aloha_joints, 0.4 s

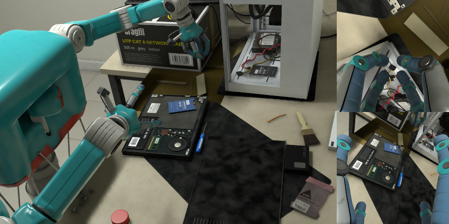R joints 65 43 -42 108 115 -55 73, 411 10 288, -17 90 -39, 95 4 -32, 126, tips 0 -73 123, 72 0 123, 0 72 123, -72 0 123. L joints 11 76 13 111 74 -96 35, 421 519 180, 31 3 -95, -92 -26 -31, 20, tips 0 17 123, 17 0 123, 0 -16 123, -16 0 123. Torso joints 327. Camera 906 -751 936, -37 72 -59, 92 36 -14
[0.194, 1.319, 0.226, 1.929, 1.300, -1.676, 0.603, 0.16, 0.000, 0.017, 0.123, 0.017, 0.000, 0.123, 0.000, -0.016, 0.123, -0.016, 0.000, 0.123, 1.139, 0.757, -0.735, 1.878, 2.001, -0.956, 1.283, 1.00, 0.000, -0.073, 0.123, 0.072, 0.000, 0.123, 0.000, 0.072, 0.123, -0.072, 0.000, 0.123, 0.327]

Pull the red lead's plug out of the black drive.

[0.195, 1.320, 0.227, 1.928, 1.302, -1.678, 0.603, 0.15, 0.000, 0.016, 0.123, 0.017, 0.000, 0.123, 0.000, -0.017, 0.123, -0.017, 0.000, 0.123, 1.171, 0.674, -0.958, 1.906, 2.118, -0.500, 1.154, 1.00, 0.000, -0.073, 0.123, 0.072, 0.000, 0.123, 0.000, 0.072, 0.123, -0.072, 0.000, 0.123, 0.326]
